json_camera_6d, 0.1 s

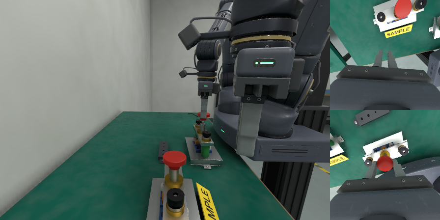R 147 12 597, -1 97 24, 27 -22 94, 46. L 114 47 225, -1 97 23, 37 -21 90, 15. Base. Camera 314, 1 -97 -23
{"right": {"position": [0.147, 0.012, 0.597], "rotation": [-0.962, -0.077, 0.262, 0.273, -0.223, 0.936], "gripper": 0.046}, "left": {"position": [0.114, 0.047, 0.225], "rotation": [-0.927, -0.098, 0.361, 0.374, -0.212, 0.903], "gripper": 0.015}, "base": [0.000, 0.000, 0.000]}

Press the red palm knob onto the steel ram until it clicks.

{"right": {"position": [0.147, 0.013, 0.597], "rotation": [-0.962, -0.076, 0.262, 0.273, -0.223, 0.936], "gripper": 0.036}, "left": {"position": [0.114, 0.047, 0.225], "rotation": [-0.927, -0.097, 0.361, 0.374, -0.211, 0.903], "gripper": 0.015}, "base": [0.000, 0.000, 0.000]}
